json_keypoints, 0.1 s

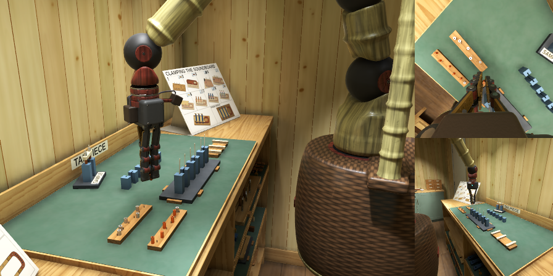R 492 354 113, 1 1 -100, 88 -48 0, 6. Camera 15 1031 444, 41 -87 -29, -90 -43 0
{"arm": {"points": [491.0, 353.3, 233.5, 480.4, 360.3, 113.4, 503.3, 347.8, 113.5]}}

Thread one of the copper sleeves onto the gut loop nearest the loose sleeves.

{"arm": {"points": [486.3, 337.6, 251.7, 479.2, 344.4, 131.7, 494.9, 331.6, 131.7]}}
